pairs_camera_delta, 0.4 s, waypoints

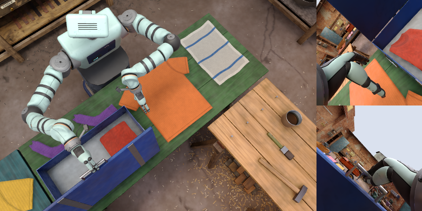R -246 248 961, 45 75 48, 44 28 -85, 0, tips 12 37 104, 17 43 105, 3 40 102. L -94 -5 1324, -2 30 95, -61 -75 23, 81, tips 13 10 103, 18 -89 104, 3 -90 105. Base. Camera 1470, 2 -31 -95

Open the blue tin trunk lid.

R: position x=+33 y=+34 z=-20 rotation rx=-2.2 ry=+1.1 rz=-0.4 thumb thumb_x=+4 thumb_y=+21 thumb_z=-11 index index_x=-1 index_y=-18 index_z=-9 middle middle_x=+0 middle_y=-1 middle_z=+0 | L: position x=+0 y=-1 z=+0 rotation rx=-0.2 ry=-0.1 rz=+0.0 | base forward=+0 left=+0 turn_left=+0.0
